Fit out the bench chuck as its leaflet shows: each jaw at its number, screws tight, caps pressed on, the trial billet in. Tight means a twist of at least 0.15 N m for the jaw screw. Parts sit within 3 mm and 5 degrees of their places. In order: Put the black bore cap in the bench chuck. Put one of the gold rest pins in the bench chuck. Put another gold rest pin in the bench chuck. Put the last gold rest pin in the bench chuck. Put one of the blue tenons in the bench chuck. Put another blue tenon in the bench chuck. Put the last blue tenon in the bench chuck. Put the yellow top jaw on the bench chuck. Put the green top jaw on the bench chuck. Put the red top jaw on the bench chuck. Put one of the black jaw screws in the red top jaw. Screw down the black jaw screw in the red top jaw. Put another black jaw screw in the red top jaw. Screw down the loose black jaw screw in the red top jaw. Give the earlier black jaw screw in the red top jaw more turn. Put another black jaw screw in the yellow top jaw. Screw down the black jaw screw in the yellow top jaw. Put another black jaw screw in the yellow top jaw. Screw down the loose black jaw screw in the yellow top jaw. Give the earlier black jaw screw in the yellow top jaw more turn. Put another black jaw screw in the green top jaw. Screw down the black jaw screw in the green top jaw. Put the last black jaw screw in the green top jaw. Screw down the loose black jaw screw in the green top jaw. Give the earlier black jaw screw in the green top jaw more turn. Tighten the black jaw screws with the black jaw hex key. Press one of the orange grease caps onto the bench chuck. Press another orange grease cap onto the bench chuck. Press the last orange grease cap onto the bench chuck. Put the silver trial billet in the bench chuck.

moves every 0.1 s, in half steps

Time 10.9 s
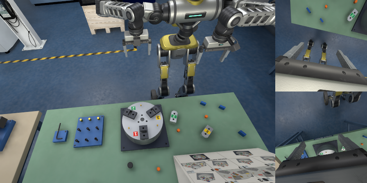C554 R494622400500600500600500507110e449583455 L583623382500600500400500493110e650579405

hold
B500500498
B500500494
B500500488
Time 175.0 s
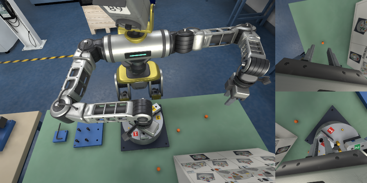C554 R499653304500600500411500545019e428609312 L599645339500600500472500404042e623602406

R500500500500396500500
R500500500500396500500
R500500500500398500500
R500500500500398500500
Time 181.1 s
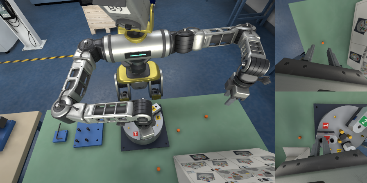C554 R499653304500600500469500595010e428610312 L599645339500600500472500404042e623602406

R500502500500500500510
R500502500500500500509
hold
hold
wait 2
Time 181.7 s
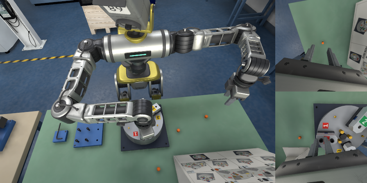C554 R499654304500600500469500595019e428610312 L599645339500600500472500404042e623602406

R500494500500458500500
R500488500500416500500
R500488500500400500500
R500492500500400500500
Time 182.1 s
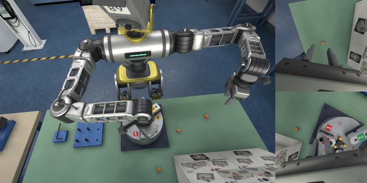C554 R499652304500600500428500569019e428608312 L599645339500600500472500404042e623602406

R501496504500398500500
R500498506500398500500
R499500508500398500500
R499500510500398500500
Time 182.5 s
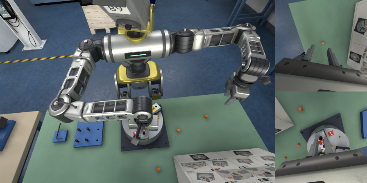C554 R499651305500600500400500501019e428607312 L599645339500600500472500404042e623602406

R498500512500398500500
R499500515500398500500
R499500515502398501500
R499500516502398501500
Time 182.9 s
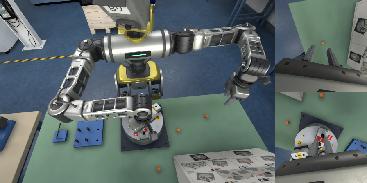C554 R499651308500600500427500432019e427606312 L599645339500600500472500404042e623602406

R499500516500400500500
R498500514500400500500
R498500512500398500500
R501500511500398500500
